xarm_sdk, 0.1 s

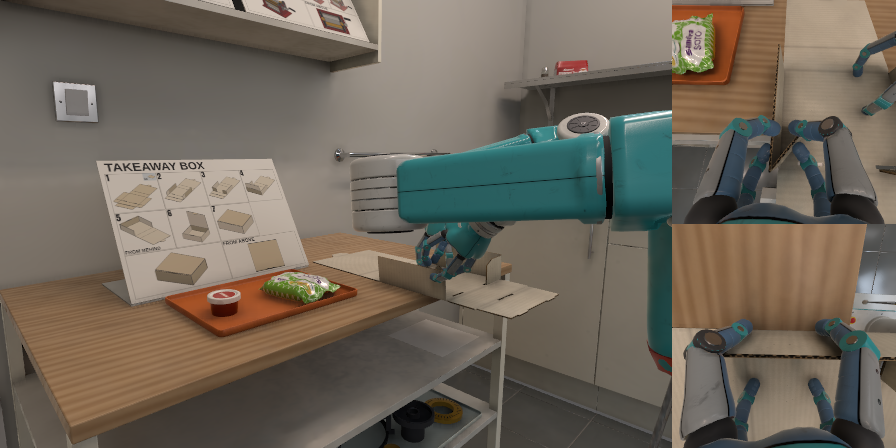R 593 -76 21, 1 -15 -99, -74 66 -11, 90, tips 0 -52 123, 51 0 123, 0 52 123, -51 0 123. L 493 90 62, 71 5 -70, 55 -67 50, 29, tips 0 16 120, 15 0 119, 0 -26 121, -23 0 121. Base. Camera -19 758 275, 76 -63 -16, -64 -77 0
right.set_servo_cartesian([592.5, -75.6, 20.8, -173.8, -5.9, -132.3])
right.set_gripper_position(605)
right.move_thumb(0.0, -51.7, 123.2)
right.move_index(51.4, 0.0, 123.3)
right.move_middle(0.0, 51.5, 123.1)
right.move_ring(-51.3, 0.0, 123.3)
left.set_servo_cartesian([493.4, 89.8, 61.8, 144.5, -30.4, 59.0])
left.set_gripper_position(193)
left.move_thumb(0.0, 15.9, 120.1)
left.move_index(14.6, 0.0, 119.5)
left.move_middle(0.0, -26.1, 121.5)
left.move_ring(-22.9, 0.0, 120.9)
base.move(0.0, 0.0, 0.0)

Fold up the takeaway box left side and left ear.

right.set_servo_cartesian([591.7, -76.4, 7.9, -173.0, -7.4, -132.3])
right.set_gripper_position(590)
right.move_thumb(0.0, -50.2, 123.4)
right.move_index(52.0, 0.0, 122.7)
right.move_middle(0.0, 50.3, 124.5)
right.move_ring(-65.3, 0.0, 122.3)
left.set_servo_cartesian([495.3, 89.7, 61.1, 144.6, -30.3, 59.0])
left.set_gripper_position(87)
left.move_thumb(0.0, 11.0, 118.1)
left.move_index(6.6, 0.0, 116.5)
left.move_middle(0.0, -14.1, 117.5)
left.move_ring(-12.9, 0.0, 116.9)
base.move(-0.1, 0.0, 0.0)
